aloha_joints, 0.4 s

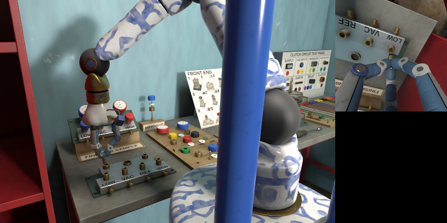R joints -10 31 47 112 -29 50 -18, 346 309 101, 0 0 -100, 0 100 0, 0, tips 0 -8 146, 7 4 146, -7 4 147. Torso joints 514. Base. Camera -306 328 407, 91 -30 -29, -31 -95 -1
[-0.166, 0.540, 0.822, 1.949, -0.509, 0.876, -0.319, 0.00, 0.000, -0.008, 0.146, 0.007, 0.004, 0.146, -0.007, 0.004, 0.147, 0.514, 0.000, 0.000, 0.000]

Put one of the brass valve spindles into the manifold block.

[-0.171, 0.549, 0.812, 1.962, -0.520, 0.851, -0.310, 0.00, 0.000, 0.005, 0.139, -0.010, -0.005, 0.135, 0.009, -0.005, 0.135, 0.514, 0.000, 0.000, 0.000]
